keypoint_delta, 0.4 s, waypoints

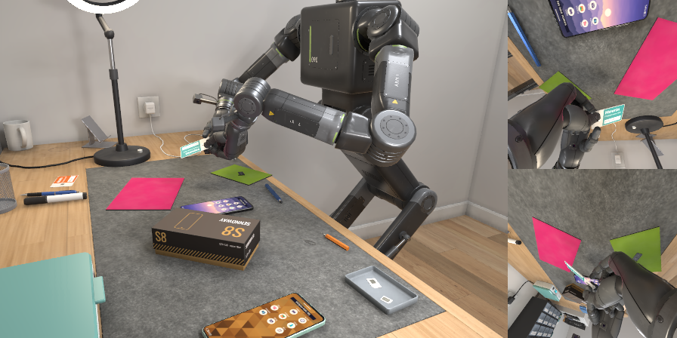R -127 269 1005, -24 4 -97, 3 100 3, 14, tips 15 26 124, 15 67 125, 7 44 74, -10 40 66, -22 40 59. L -116 271 978, -71 22 66, -32 -95 -3, 0, tips 18 -43 124, 17 -52 125, 6 -45 63, -10 -43 56, -22 -41 51. Camera 377, 0 32 95, 100 -1 0

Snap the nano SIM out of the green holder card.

R502492517501505500501496500t500500500i500499500m500499500r500500499l500500500 L500500500499496500501504500t499479491i505525487m500500501r500501500l500500500
